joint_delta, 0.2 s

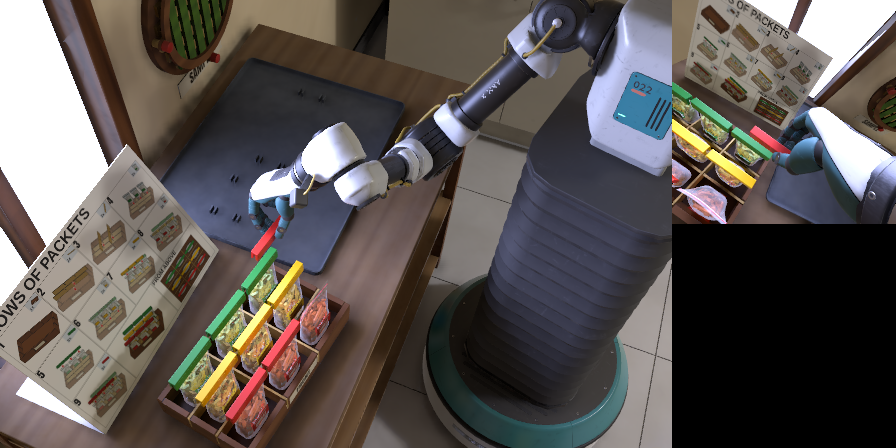R joints 29 23 99 -8 -106 68, 506 -440 1012, 18 9 -98, 26 -97 -4, 8, tips 17 35 125, 21 59 124, 4 57 121, -10 40 66, -22 39 59. Torso joints 380. Base. Camera 1026 72 2044, -47 -34 -82, -59 81 0

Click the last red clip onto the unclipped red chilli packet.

R531404493424473486492t501527489i499487495m501489494r500500500l500500500 B500500500
